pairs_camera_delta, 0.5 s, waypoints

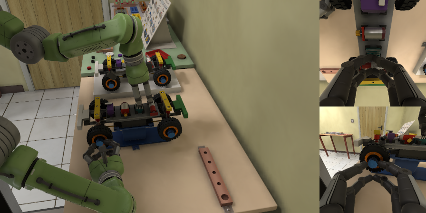R -184 135 837, -34 -39 86, 93 -25 26, 21, tips 18 -18 147, 18 19 146, -18 7 144, -18 -7 144. L -51 -20 898, 17 78 60, -16 -58 80, 0, tips 18 3 145, 18 -6 145, -18 -5 145, -18 4 146. Base. Camera 670, 0 -81 -58

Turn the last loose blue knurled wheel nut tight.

R: position x=+4 y=-1 z=+2 rotation rx=+4.2 ry=+5.1 rz=-9.7 grip=-20 thumb thumb_x=+1 thumb_y=+32 thumb_z=-18 index index_x=+0 index_y=-42 index_z=-25 middle middle_x=+0 middle_y=-35 middle_z=-25 ring ring_x=+0 ring_y=+35 ring_z=-24 | L: position x=-2 y=+10 z=+7 rotation rx=+0.0 ry=-0.2 rz=-0.4 thumb thumb_x=+0 thumb_y=-30 thumb_z=-20 index index_x=+0 index_y=+42 index_z=-32 middle middle_x=+0 middle_y=+40 middle_z=-32 ring ring_x=+0 ring_y=-40 ring_z=-33 | base forward=+0 left=+0 turn_left=+0.0
